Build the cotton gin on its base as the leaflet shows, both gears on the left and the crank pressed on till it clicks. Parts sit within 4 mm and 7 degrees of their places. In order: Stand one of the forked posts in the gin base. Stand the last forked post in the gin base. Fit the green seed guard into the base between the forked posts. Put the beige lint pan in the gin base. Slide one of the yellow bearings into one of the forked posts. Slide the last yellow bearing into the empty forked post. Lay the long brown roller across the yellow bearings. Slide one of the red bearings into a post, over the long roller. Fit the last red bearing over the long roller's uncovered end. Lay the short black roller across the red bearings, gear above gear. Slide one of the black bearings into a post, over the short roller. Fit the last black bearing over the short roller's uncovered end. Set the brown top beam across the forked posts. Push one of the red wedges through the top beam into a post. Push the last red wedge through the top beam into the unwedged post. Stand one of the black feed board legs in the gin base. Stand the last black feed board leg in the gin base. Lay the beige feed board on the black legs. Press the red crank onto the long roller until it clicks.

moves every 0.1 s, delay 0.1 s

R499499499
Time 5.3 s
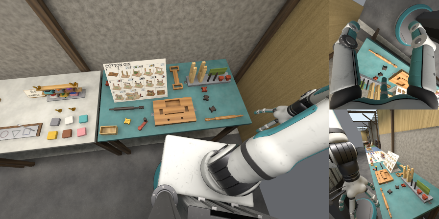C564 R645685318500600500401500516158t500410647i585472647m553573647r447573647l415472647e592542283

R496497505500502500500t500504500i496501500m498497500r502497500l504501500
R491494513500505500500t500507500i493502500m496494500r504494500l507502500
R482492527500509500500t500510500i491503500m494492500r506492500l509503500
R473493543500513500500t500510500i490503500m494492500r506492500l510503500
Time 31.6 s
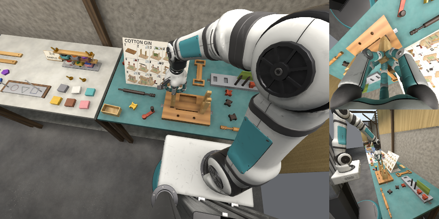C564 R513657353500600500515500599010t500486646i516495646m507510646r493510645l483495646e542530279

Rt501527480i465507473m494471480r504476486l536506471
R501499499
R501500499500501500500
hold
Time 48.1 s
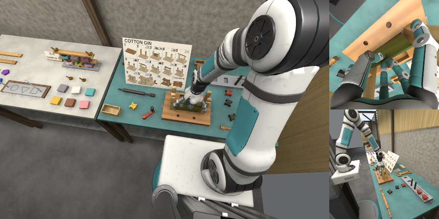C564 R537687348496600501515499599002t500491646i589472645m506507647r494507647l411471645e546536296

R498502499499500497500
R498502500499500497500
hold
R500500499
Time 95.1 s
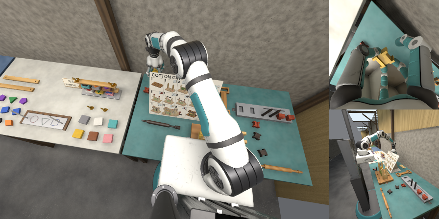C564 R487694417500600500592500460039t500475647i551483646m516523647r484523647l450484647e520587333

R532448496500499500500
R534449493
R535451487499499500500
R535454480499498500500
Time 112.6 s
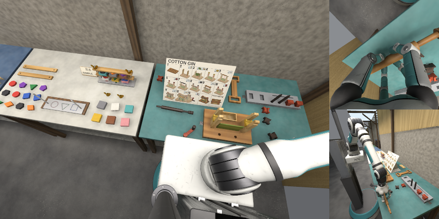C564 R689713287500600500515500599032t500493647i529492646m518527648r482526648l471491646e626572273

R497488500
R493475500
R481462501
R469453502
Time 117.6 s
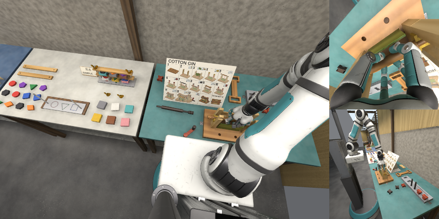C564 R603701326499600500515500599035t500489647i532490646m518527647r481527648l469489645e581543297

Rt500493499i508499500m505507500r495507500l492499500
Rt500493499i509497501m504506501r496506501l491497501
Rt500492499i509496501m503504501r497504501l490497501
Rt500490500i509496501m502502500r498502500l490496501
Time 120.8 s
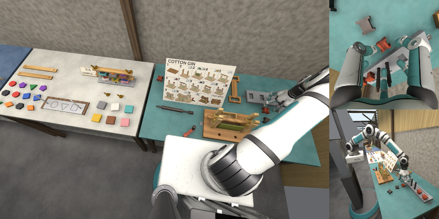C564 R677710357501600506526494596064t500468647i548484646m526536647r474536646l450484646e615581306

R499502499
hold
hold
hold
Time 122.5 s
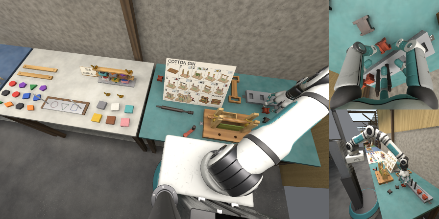C564 R677712358501600507526493596055t500468647i539488647m522530647r478530647l461487647e615582306

hold
hold
R498508499
R497518499500500499500
R498525500
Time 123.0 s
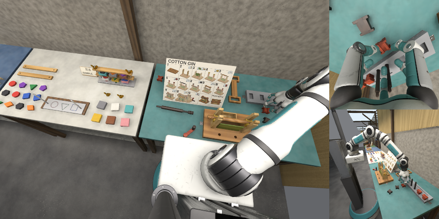C564 R677713358502600507526493596055t500468647i537488647m522530647r478530647l463488647e616583307

R499526500
R498521499
R498512499
R499504499
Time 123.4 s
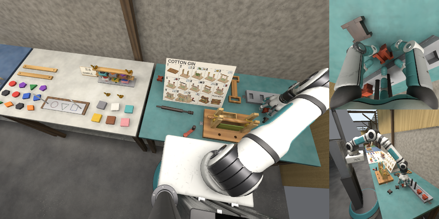C564 R676724358502600507526493596055t500468647i537488647m522530647r478530647l463488647e617591308

hold
Rm500500499
hold
Rt500507500i505498500m498497501r502497501l495498500
Rm498497501
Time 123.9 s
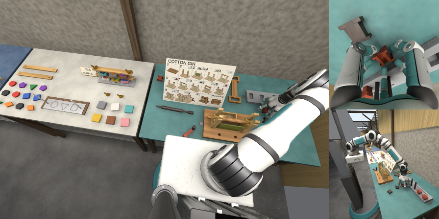C564 R677726358502600507526493596055t500468647i537488647m522529646r478530647l463488647e618592308

Rt500507500i505498500r502497501l495498500
Ri506498500m497496500r503496500l495498500
Ri506498500m497496500r503496500l495498500
Rt500501499i506498500r503495499l495498500
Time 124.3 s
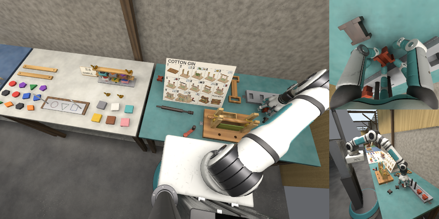C564 R677726358502600507526493596044t500475647i543486647m519526648r481527648l457486647e618592308

Ri506498500m496495499r503495499l495499500
Rt500503498m496495499r504494499l495499500
Rt500504497m496494497r504494498
Rt500506497m496493497r504494498
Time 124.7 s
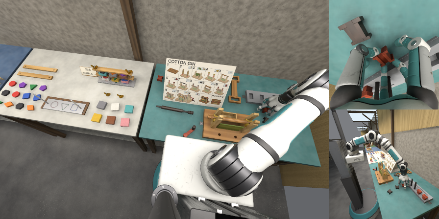C564 R677726358502600507526493596040t500474647i550484647m517524648r483524648l451484647e618592308

Rt500508497m496493497r504493497
Rt500510497m497493497r504493497
hold
R499498499
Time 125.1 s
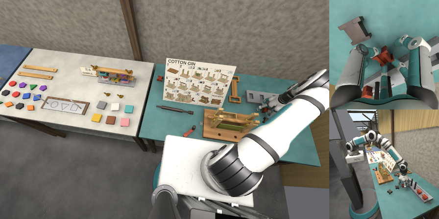C564 R677726358502600507526493596038t500474647i550484647m516523647r484523647l450484647e618592308

R499491499t500502500m500498500r500498499
R499482499t500503499m499497499r501497498
R499473499t500505498m499496499r501496498
R499468500t500508497m498495498r501495498
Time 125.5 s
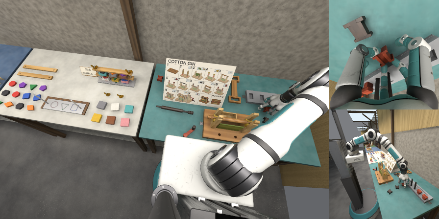C564 R676721358502600507526493596039t500473648i550483647m516523647r484523647l450484647e617589308

R499474499t500510496m498493498r502493498
R499484499t500512495m497492497
R499493499
R499497500
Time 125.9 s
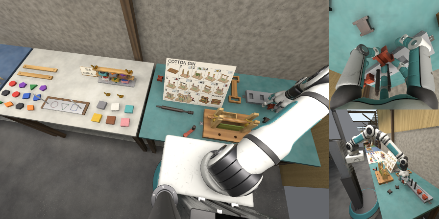C564 R677711358502600507526493596038t500474647i550483647m516523647r484523647l450484647e615582306

hold
hold
R497489495500497500500
R495478490500493500500
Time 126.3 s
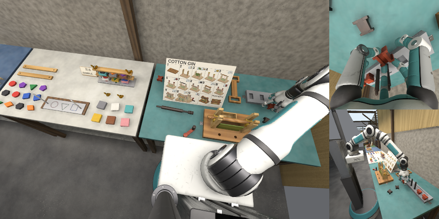C564 R676711358502600507525493596038t500474647i550483647m516523647r484523647l450484647e615581306

R489466479500485500500
R482458469499476499500
R476454463499469499500
R470456462499465500500
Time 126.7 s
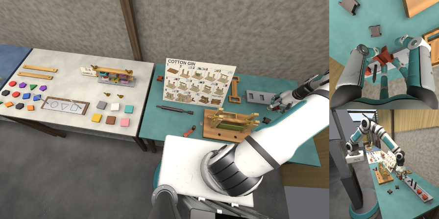C564 R671695347502600507497493600038t500474647i550483647m516523647r484523647l450484647e610567300

R465458464499463500500
R461459466499461500500
R455462470499458500500
R450466474499457500500
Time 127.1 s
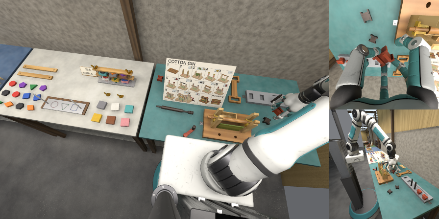C564 R658679334499600506450494586038t500474647i550483647m516523647r484523647l450484647e597547288

R448473480499459501500
R449481486499461501500
R456494492500468501500
R466506496500476501500
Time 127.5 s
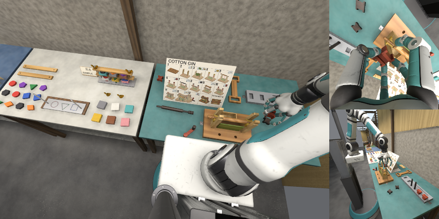C564 R633667325496600504406495535038t500474647i550483647m516523647r484523647l450484647e580535278

R480511499500486501500
R492511500500494501500
R497508499
R499503499
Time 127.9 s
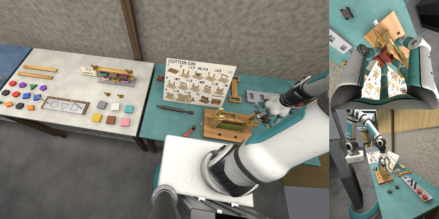C564 R626672324494600503402494517038t500474647i550483647m516523647r484523647l450484647e577534278

R500501499
hold
hold
hold
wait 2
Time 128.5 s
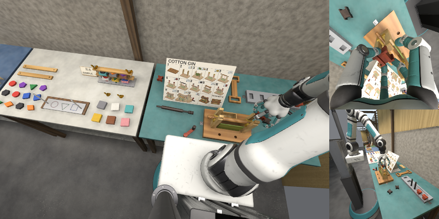C564 R626673324494600503402494517038t500474647i550483647m516523647r484523647l450484647e577534279

R500500499
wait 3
R500503499499499498500
R500507499498498496500
R499508499498499497500
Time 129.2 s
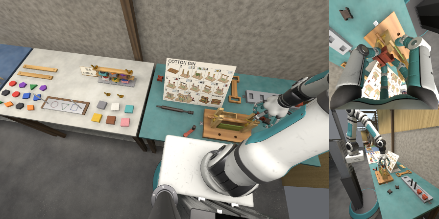C564 R626674324496600502401496516038t500474647i550483647m516523647r484523647l450484647e578534279

R499509500
R500516499
R500523499t500502499m500498499r501498499
R500527499t500503499m500497499r501497499
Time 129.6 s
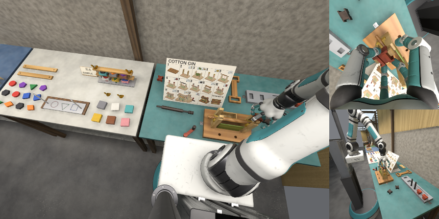C564 R626680324498600500401498516038t500474647i550483647m516523647r484523647l450484647e580536282

R500527499t500504498m499495498r502495498
R500523499t500506497m499494498r503493498
R499517499t500508496m499493497r503493497
R499512499t500510496m499492497r502492497
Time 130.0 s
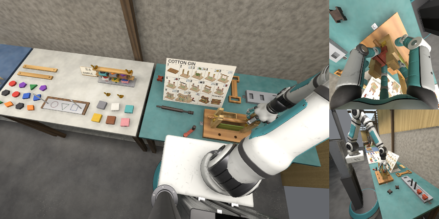C564 R626691324498600500401498516038t500473647i550483647m516523647r484522647l450484647e587541288

R500509499
R500505499
hold
hold
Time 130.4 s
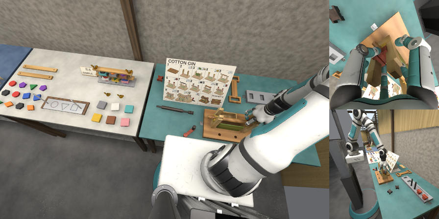C564 R626695324498600500401498516038t500473647i550483647m516522647r484522647l450484647e589544290

Rt500494499m502503499r498503499
Rt500495499
Rt500495498
Rt500493500m503504500r497504500
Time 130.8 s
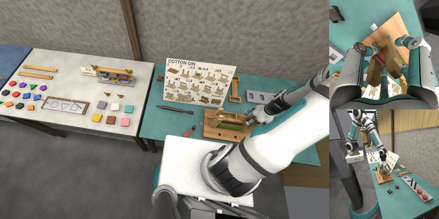C564 R626695324498600500401498516044t500469646i550483647m517524646r483524646l450484647e589544290

Rt500494501m504505501r496505501
Rm504505501r496505501
Rm503504501r497504501
Rr498503500
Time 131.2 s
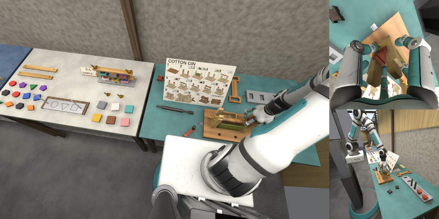C564 R626695324498600500401498516056t500463647i550483647m521529646r479529647l450484647e589544290

Rm501502500
Rr499501500
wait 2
R499489499
R500477499
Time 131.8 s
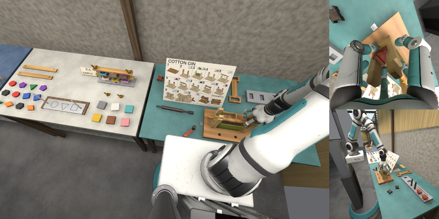C564 R626694324498600500401498516060t500463647i550483647m523531647r478531647l450484647e589544290

R500460499
R498448500
R491445502500498500500
R482450505500495501500
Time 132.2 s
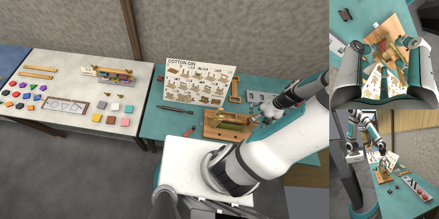C564 R625676325498600501401498516060t500463647i550483647m523531647r478531647l450484647e580536282

R467460511499491501500
R455469516499487500500
R448477518500485500500
R445483518500485501500
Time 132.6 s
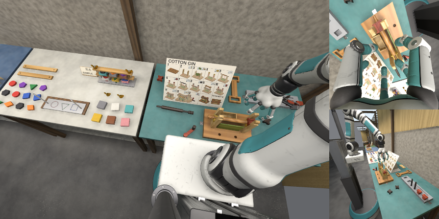C564 R609659330499600500400499500060t500463647i550483647m523531647r478531647l450484647e564529272

R444487519499485501500
R443490520499484501500
R443494520500484502500
R443496520500484502500
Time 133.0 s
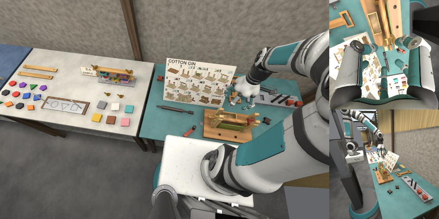C564 R584654339499600498403499476060t500463647i550483647m523531647r478531647l450484647e556528266

R443498520500484502500
R445500520500484502500
R452503517500486501500
R461506513500489501500
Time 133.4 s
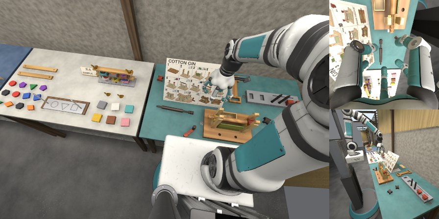C564 R560653347499600497411497454060t500463647i550483647m523531647r478531647l450484647e553528268

R475507509500493501500
R487507505500496501500
R495504501
hold
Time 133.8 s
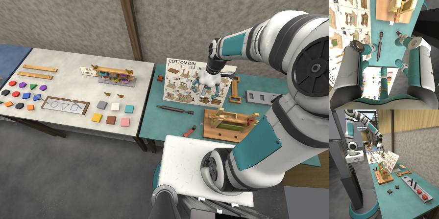C564 R550656351499600496416497445060t500463647i550483647m523531647r478531647l450484647e551529274

hold
hold
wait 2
R502499500
hold
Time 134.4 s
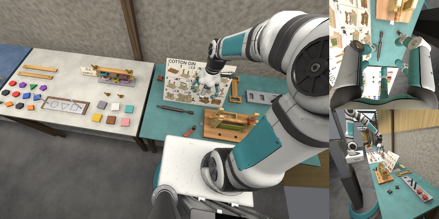C564 R549656351498600497416497445060t500463647i550483647m523531647r478531647l450484647e551529274

hold
hold
B502499500
B509498500
R502500499 B519496500
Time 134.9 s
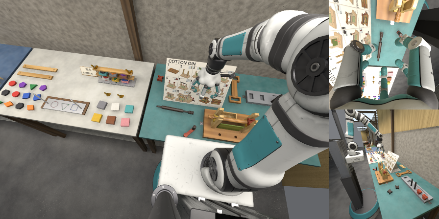C564 R550656351498600497416497445060t500463647i550483647m523531647r478531647l450484647e551529275

B528494500
B536492500
B542491500
B546490500
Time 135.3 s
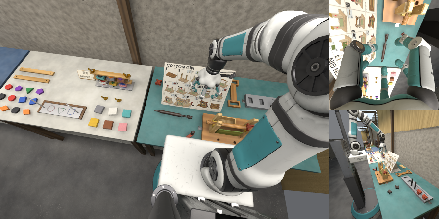C564 R550656351498600497416497445060t500463647i550483647m523531647r478531647l450484647e552529275

B548489500
B548489500
B546490500
B542491500
